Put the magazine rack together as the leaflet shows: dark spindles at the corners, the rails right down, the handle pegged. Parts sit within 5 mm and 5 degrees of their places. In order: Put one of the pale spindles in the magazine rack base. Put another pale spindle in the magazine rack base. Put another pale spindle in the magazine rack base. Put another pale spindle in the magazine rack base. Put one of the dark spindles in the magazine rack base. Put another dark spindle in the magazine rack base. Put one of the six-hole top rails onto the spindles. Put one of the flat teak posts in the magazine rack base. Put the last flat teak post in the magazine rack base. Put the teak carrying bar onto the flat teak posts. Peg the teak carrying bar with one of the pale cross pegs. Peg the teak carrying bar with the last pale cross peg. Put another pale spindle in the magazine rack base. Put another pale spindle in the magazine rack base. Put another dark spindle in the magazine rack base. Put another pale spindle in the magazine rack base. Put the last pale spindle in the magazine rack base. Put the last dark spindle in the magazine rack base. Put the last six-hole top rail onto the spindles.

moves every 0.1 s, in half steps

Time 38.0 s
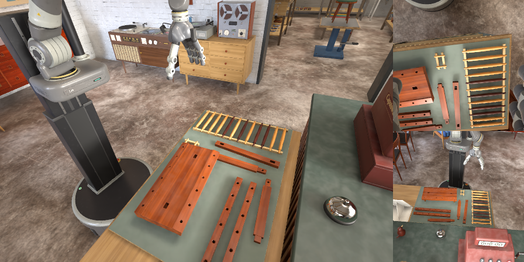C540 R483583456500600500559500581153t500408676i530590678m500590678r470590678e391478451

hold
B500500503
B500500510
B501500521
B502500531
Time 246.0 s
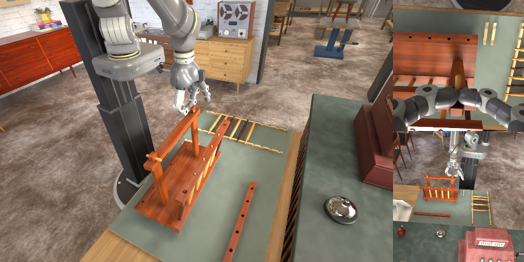C540 R488599398499600500544500590000t500487658i530595676m500509660r470600675e426463435

R503498499t500503498m500494497r500499500
R503498499t500501499m500498499
Rt500499500m500501500r500501500
R500500500t500498500m500502500r500501500
Rt500496500m500504500
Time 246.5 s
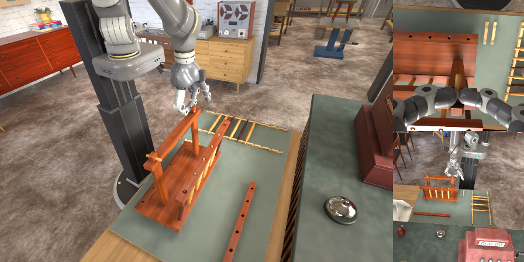C540 R488599398499600500544500590003t500485658i530595676m500511660r470600675e426463435

Rt500493500i500507497m500508500r500505497
Rt500495500i500516491r500513492
Ri500517490r500518488
Ri500516490r500517488
Ri500512491
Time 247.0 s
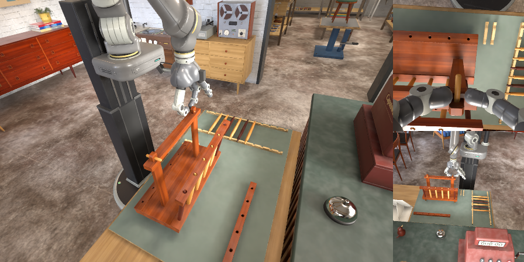C540 R488599398499600500544500590015t500480658i530615665m500518660r470619662e426463435

Ri500510492r500507494
Ri500508494r500504496
R497500501i500505497
R490500505i500502498
R481500510
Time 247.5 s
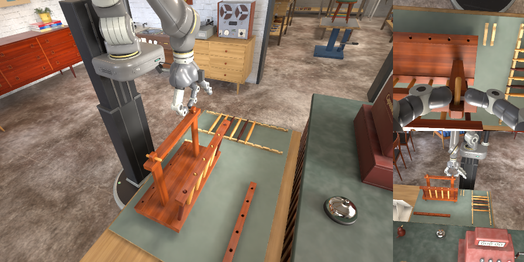C540 R487599399499600500544500590016t500480658i530624658m500518660r470624657e425463436

R473500513
R468500516
R467500517
R471500514
R487506516
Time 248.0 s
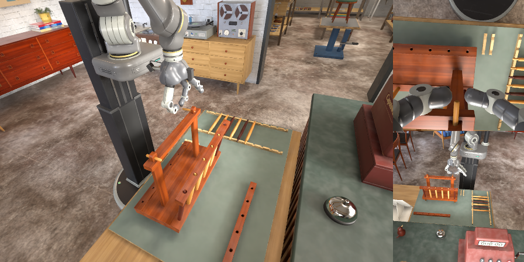C540 R479599403499600500544501590016t500480658i530624657m500518660r470624657e422459442

R503512520
R510514519500500500500
R511510515
R511506504
R512502496
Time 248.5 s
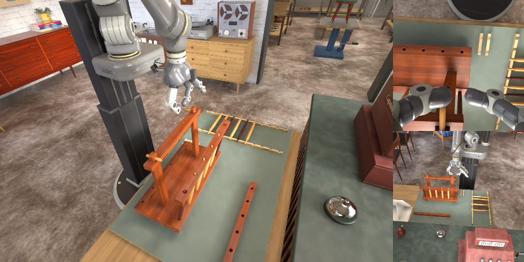C540 R482602407499600500544501590016t500480658i530624657m500518660r470624657e424460441

R514500492
R513500494
R513500494
R511500494
R511500494
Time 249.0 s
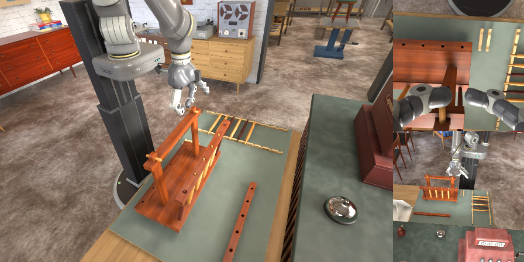C540 R485602405499600500544500590016t500480658i530624657m500518660r470624657e425461438

R510498495
hold
hold
R497500501
R495500502
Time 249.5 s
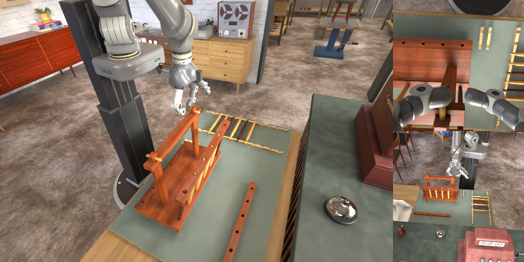C540 R486602404499600500544500590016t500480658i530624657m500518660r470624657e426462438

R492500503
R492500505
R492500505
R492500503
R493500502
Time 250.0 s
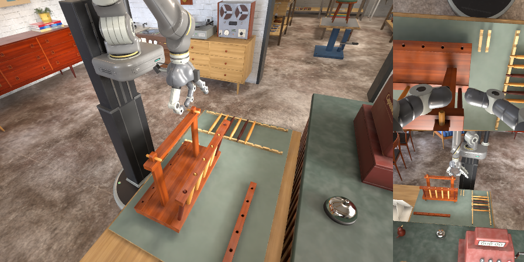C540 R484602406500600500544500590016t500480658i530624657m500518660r470624657e425461439

hold
hold
hold
R500492500
R500482500
R499470502
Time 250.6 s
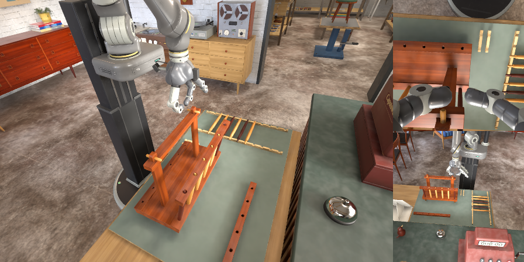C540 R484600406500600500544500590016t500480658i530624657m500518660r470624657e424460441

R500462500
R500468500
R500480500
R500490500
hold
